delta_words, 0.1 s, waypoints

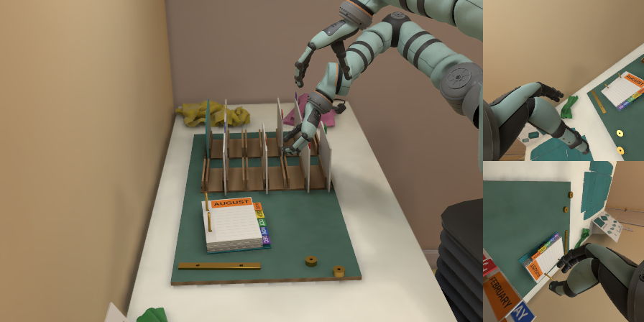R 96 607 1337, -72 64 26, -8 30 -95, 26, tips 13 20 105, 20 59 105, 6 58 105. L 148 356 1088, 0 100 0, 97 0 23, 81, tips 13 10 103, 18 -89 104, 3 -90 105. Base. Camera 800, -1 44 90, 100 3 0

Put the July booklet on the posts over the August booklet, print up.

R right 10 up 3 away 25 tipnear 11 cw 12 tipright 8 open 1t500500500i500501501m500500500 L right 0
